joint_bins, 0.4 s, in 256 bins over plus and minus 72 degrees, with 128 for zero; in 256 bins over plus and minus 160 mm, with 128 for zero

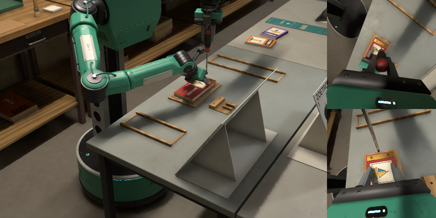R joints 64 33 -78 108 -89 54 -32, 500 39 45, -9 71 -70, 99 13 0, 54. L joints 108 31 -92 112 106 -93 18, 493 85 229, 1 3 -100, 89 45 2, 28. Torso joints 579. Base. Camera 1470 -1242 897, -58 62 -53, 73 68 0

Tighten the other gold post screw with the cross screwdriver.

128 128 128 128 128 128 128 126 134 128 121 130 133 133 209 0 129 128 128 128
